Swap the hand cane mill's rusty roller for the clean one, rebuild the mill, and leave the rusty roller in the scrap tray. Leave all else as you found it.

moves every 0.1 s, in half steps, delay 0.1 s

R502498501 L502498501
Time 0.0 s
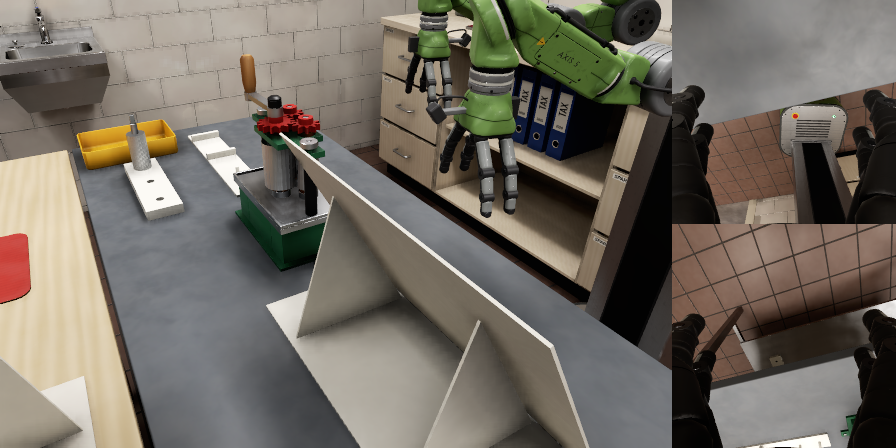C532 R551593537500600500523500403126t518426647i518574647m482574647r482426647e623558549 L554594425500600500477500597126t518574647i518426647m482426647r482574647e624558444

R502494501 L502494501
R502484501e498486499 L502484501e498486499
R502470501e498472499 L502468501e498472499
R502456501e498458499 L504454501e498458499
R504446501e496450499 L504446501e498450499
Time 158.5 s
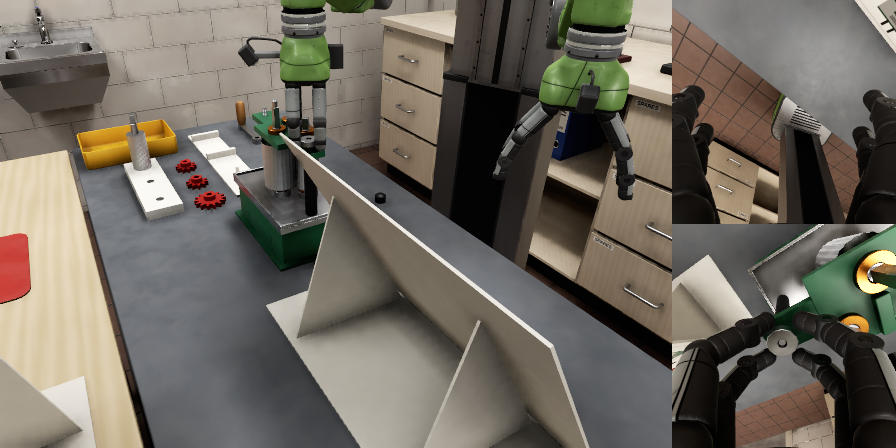C532 R489575427500600500507500600014t518485647i518515647m482515647r482485647e513528499 L572576396500600500407500537126t518574647i518426647m482426647r482574647e597539464

R498500503500606500500
R499500502500608500500
R501498503502608501500
R501498503500606500500
R500498504500606500500
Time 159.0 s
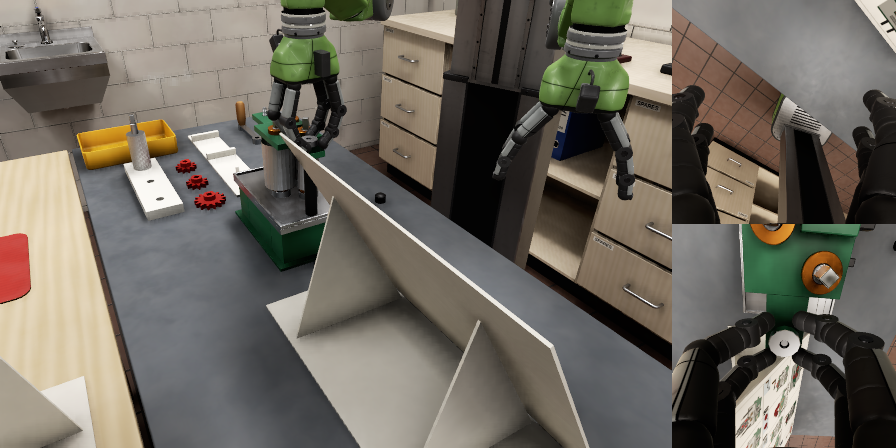C532 R489575427500600500587500550014t518485647i518515647m482515647r482485647e513533498 L572576396500600500407500537126t518574647i518426647m482426647r482574647e597539464

R500498504500606500500
R500498504500606500500e499502497
R501500503500606500500
R501498503500608500500e497500496
R500498504500608500500
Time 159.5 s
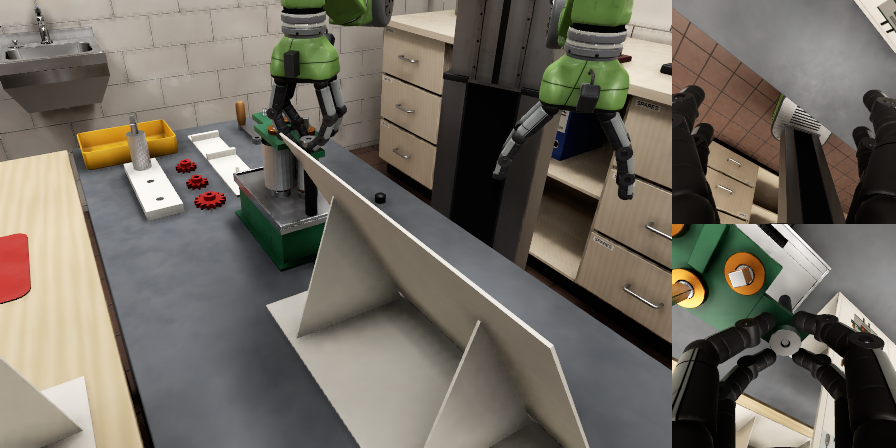C532 R489575427500600500590500456014t518485647i518515647m482515647r482485647e513535497 L572575396500600500407500537126t518574647i518426647m482426647r482574647e597539464

R500498504500606500500e495502497
R498500503500606500500e497500498
R501498503498606499500e497500498
R501498503498606499500e497500498
R500498504500606500500e497500498
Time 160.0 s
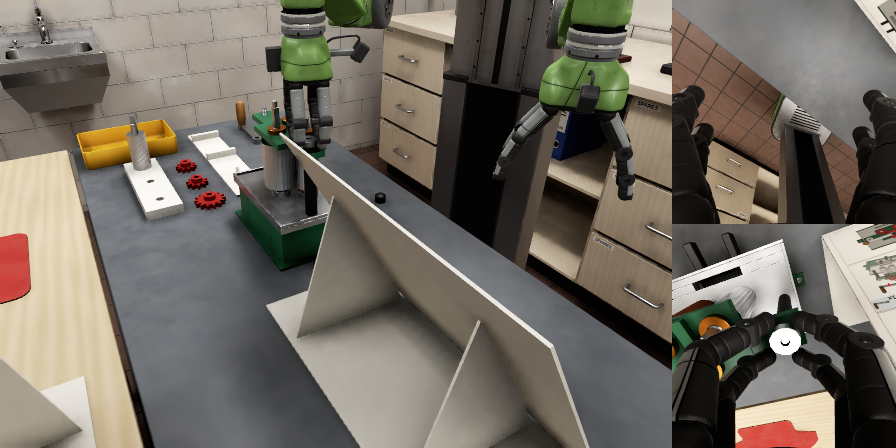C532 R489575427500600500514500401014t518485647i518515647m482515647r482485647e512536497 L572576396500600500407500537126t518574647i518426647m482426647r482574647e597539464

R500498504500608500500e498502499
R501500503500608500500e498502499
R501498503500606500500
R500498504500606500500
R500498504500600500500
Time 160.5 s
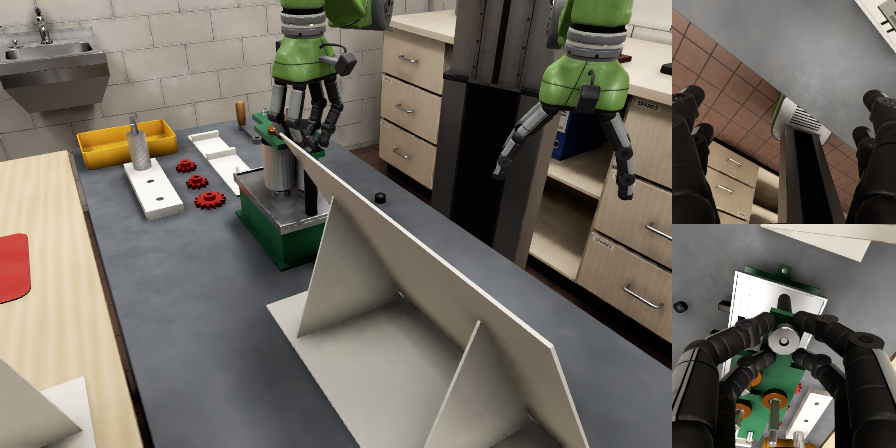C532 R489575427500600500426500433014t518485647i518515647m482515647r482485647e512537497 L572576396500600500407500537126t518574647i518426647m482426647r482574647e597539464

R500498504500564500500
hold
hold
R501498503500500500500
hold
hold
